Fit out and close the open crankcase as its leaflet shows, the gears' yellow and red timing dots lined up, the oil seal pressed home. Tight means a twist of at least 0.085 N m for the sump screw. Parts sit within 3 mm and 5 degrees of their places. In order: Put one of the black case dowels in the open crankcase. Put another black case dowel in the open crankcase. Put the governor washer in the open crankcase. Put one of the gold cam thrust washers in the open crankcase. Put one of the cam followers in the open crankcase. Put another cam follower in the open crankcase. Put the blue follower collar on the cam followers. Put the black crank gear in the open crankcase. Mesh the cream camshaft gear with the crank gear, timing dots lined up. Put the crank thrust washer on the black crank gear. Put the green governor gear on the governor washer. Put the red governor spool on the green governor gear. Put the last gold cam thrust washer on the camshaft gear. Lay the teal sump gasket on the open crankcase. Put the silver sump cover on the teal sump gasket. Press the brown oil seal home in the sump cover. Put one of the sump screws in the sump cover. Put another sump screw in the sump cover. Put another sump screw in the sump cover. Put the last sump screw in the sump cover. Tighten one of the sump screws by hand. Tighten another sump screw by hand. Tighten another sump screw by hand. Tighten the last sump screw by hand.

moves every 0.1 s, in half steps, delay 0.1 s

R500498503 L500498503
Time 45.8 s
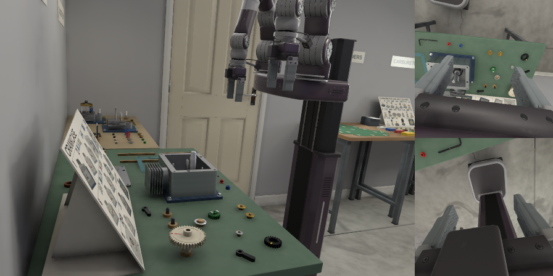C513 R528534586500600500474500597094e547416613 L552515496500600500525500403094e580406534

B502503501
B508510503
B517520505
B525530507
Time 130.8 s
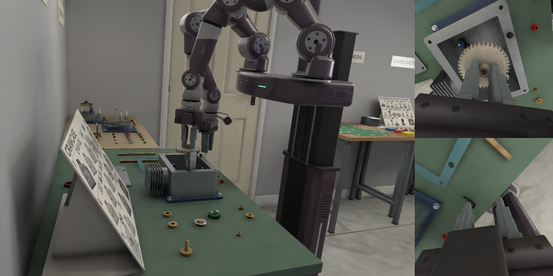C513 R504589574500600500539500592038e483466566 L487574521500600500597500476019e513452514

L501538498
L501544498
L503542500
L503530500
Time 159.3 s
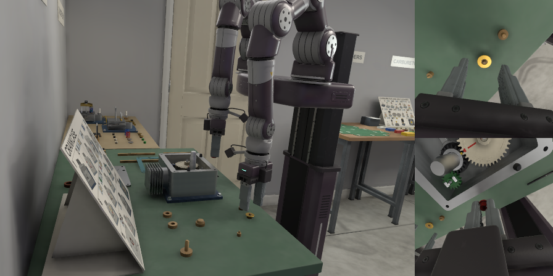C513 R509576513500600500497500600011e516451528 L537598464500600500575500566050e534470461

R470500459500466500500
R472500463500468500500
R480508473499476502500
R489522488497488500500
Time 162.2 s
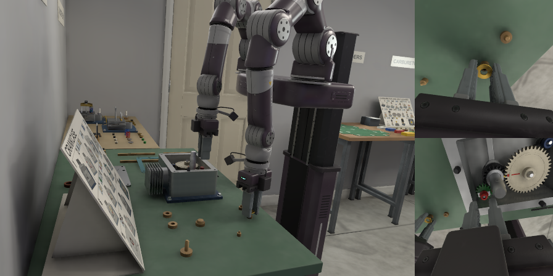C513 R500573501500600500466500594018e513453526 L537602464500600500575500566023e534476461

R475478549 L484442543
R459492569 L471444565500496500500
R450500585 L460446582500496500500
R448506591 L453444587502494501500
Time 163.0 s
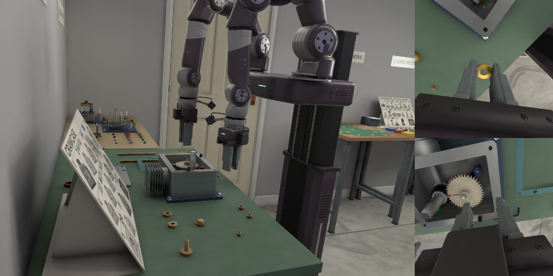C513 R480572534500600500465500594040e493448545 L519578494500600500570500571023e524450495

R449522589 L426482580500494500500
R449522586 L421488577500494500500
R454518575 L428492567500494500500
R468512556 L447496551502496501500
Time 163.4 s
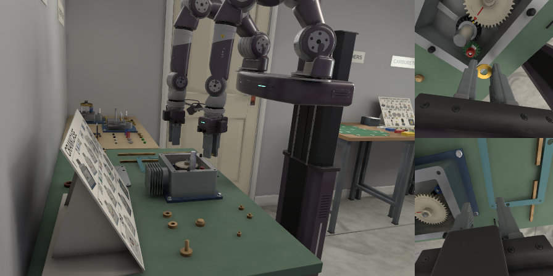C513 R470577550500600500466500594040e484451556 L504575508500600499568500574023e520449505

R478508541 L459496534502498501500
R480508535 L463498528502498501500
R480508532 L464500526502496501500
R479508534 L463510528
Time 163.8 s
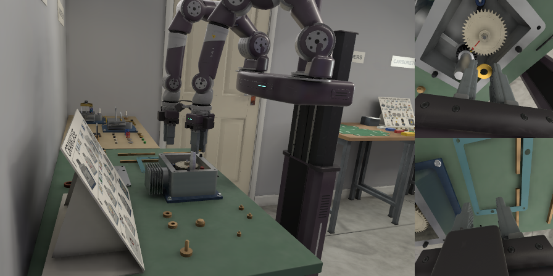C513 R464579561500600500466500594040e478454566 L494575517500600500565499576023e516451511

R481508533500500500500 L459520527499498502500
R488504524 L472530519499498502500
L489536509
R503498500 L500524500
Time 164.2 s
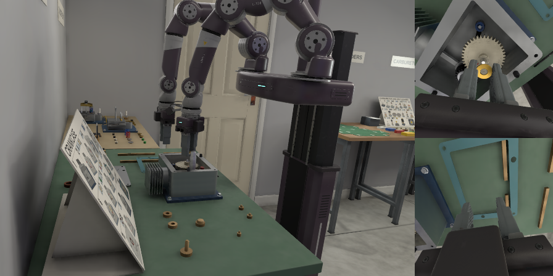C513 R460581566500600500466500594040e476456570 L488581521501600499564500577023e513457514

hold
hold
hold
L503500500
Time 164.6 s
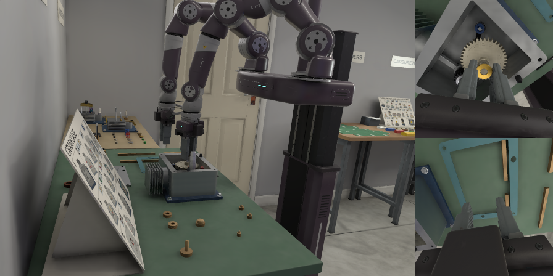C513 R461581565500600500466500594040e476456570 L488583521500600500564500577023e513460514

hold
R502498497
hold
hold
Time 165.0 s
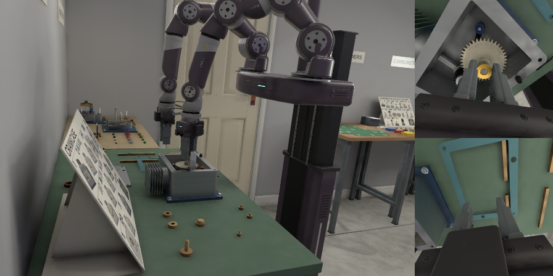C513 R461581565500600500466500594040e476456570 L488583521500600500564500577023e513460514

hold
L501508498
L501516498
L501514498
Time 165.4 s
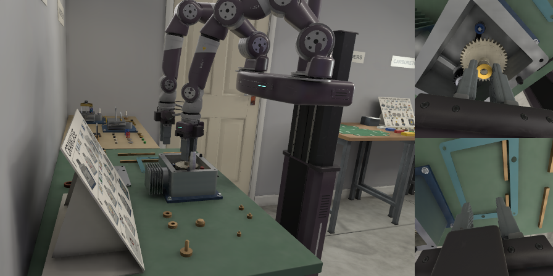C513 R461581565500600500466500594040e476456569 L488585521500600500564500577023e512462514

L503510500
L503506500
L503504500
L503504500
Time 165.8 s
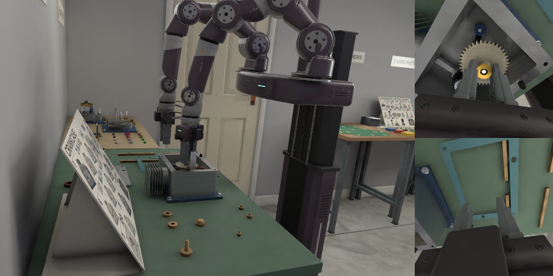C513 R461581565500600500466500594040e476456569 L488587521500600500564500577023e512463515

L503504500
L503504500
hold
hold
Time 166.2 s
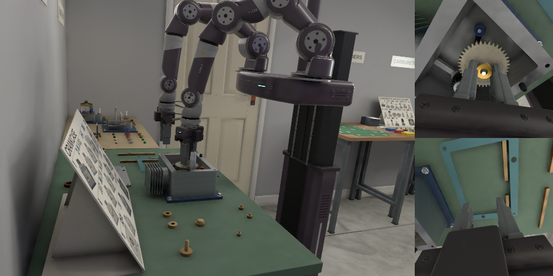C513 R461581565500600500466500594040e476456569 L488588521500600500564500577023e511464515

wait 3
L504498498
hold
hold
L504500498500500500510
L504500498500500500509
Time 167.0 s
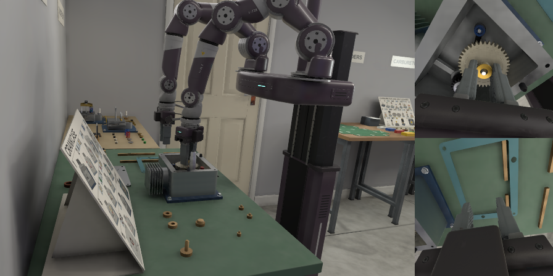C513 R461581565500600500466500594040e476456569 L488588521500600500564500577023e511464515

hold
hold
L501486498
L503466500
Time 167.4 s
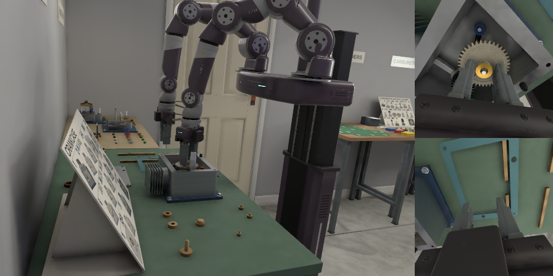C513 R461581565500600500466500594040e476456569 L488588520500600500564500577032e511464514

L504444498
L510422492500498500500
L520424485500494500500
L529444476501490498500
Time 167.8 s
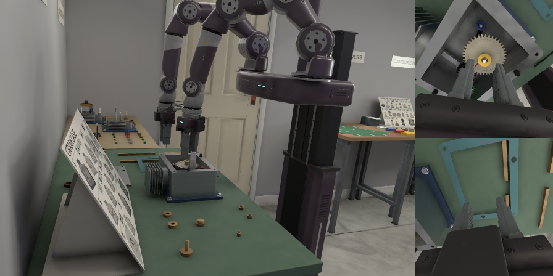C513 R461581565500600500466500594040e476456569 L489577520499600500564500577032e515454513

L543468464500484497500
L557486450498478499500
L570504439500474500500
L576518431500470500500
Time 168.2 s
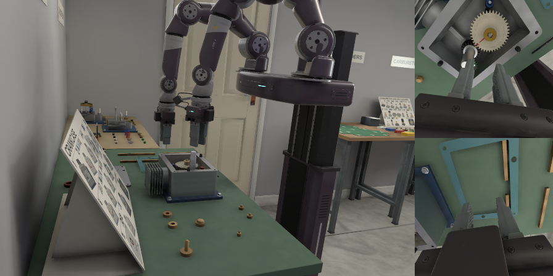C513 R461581565500600500466500594040e476456569 L497568512500600500555500584032e520444508

L580528429498470499500
L580532429498470499500
L578534430500470500500
L577536432500470500500
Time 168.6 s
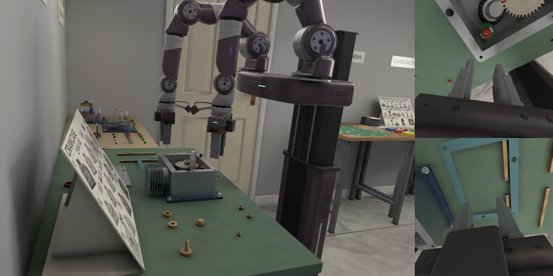C513 R461581565500600500466500594040e476456569 L516575496500600500532500595032e523448494

R503498500 L574534433498472499500
L572532436498474499500
L560528449497478500500
L543520464497484500500
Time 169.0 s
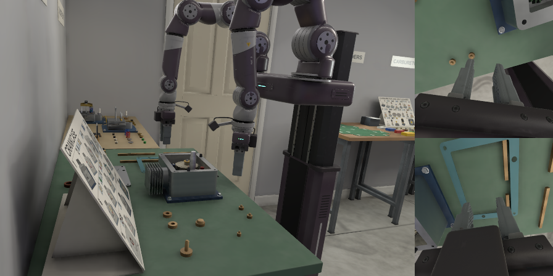C513 R461581565500600500466500594040e476456569 L529581483500600501514499599032e526454481

L525510478498490499500
L511504491
hold
hold
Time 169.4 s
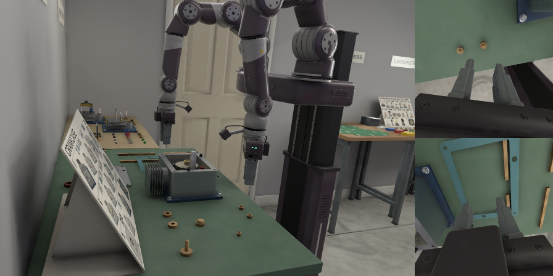C513 R461581565500600500466500594040e476456569 L536584478500600501506499600032e529457473

hold
hold
R505498493
R508502486
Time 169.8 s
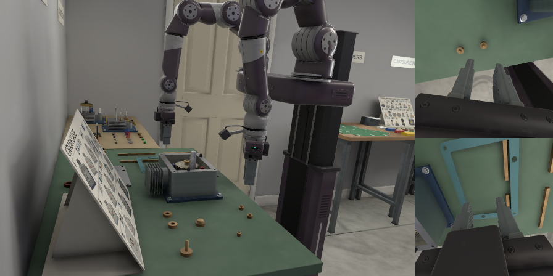C513 R461581565500600500466500594040e476456569 L535584478500600500506500600032e529457474

R512522469
R518544454
R521556446
R520556448
